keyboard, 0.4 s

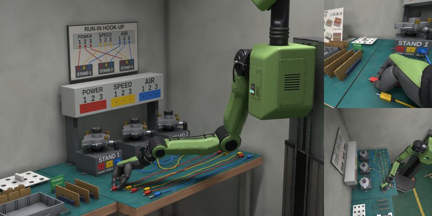R -182 718 1891, -39 81 -44, -74 0 67, 0, tips 15 36 124, 16 57 125, 6 44 72, -10 40 63. Base. Camera 733, 0 21 98, 100 1 0

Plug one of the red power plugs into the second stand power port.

> d1 r10 w2 middle 0 0 -4 ring 0 0 -3
